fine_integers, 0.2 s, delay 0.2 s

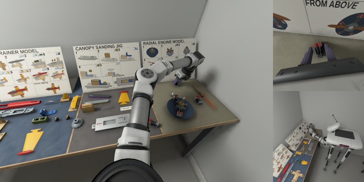R 785 -433 25, 30 9 -95, 29 -96 0, 40. Base. Head -11 43. Camera 251 -16 497, 72 -15 -68, -20 -98 0
78461,-43288,2518,-30280,-4502,-4806,3978,0,0,0,-1996,7494

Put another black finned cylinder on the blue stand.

78675,-43227,1817,-30299,-4498,-4826,0,-5,-3,0,-1993,7493
